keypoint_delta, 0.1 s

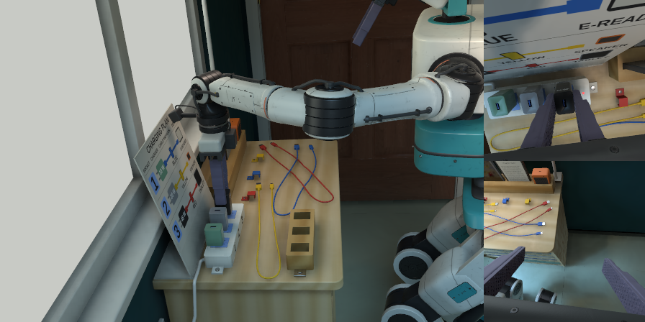R 293 432 1611, -52 85 -6, 17 16 97, 128. L -110 626 1112, -2 100 1, 13 0 99, 28. Camera 709, -5 44 90, 99 10 0

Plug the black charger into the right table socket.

R500500500 L500507500496500473504500527
